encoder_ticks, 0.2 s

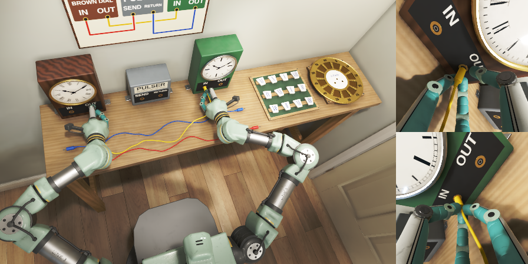R joints 120 53 -110 116 -161 70 64, 643 -265 46, 94 1 -33, -33 0 -94, 0, tips 0 -10 142, 3 7 146, -5 4 146. L joints 114 43 -102 112 -160 77 60, 656 192 47, 93 -4 -37, 37 -1 93, 14, tips 0 23 146, 1 -14 149, -8 -3 147. Torso joints 57. Base. Camera 87 99 995, 37 -26 -89, -30 -94 14
3414,2649,793,3369,214,2846,2771,0,0,-10,142,3,7,146,-5,4,146,3348,2543,892,3324,228,2927,2726,14,0,23,146,1,-14,149,-8,-3,147,57,0,0,2048

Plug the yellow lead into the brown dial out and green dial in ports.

3406,2641,792,3347,226,2833,2766,8,0,1,137,-15,-9,130,15,-9,130,3346,2543,886,3334,212,2944,2737,17,0,30,147,-1,-12,148,-7,-3,147,57,0,0,2048
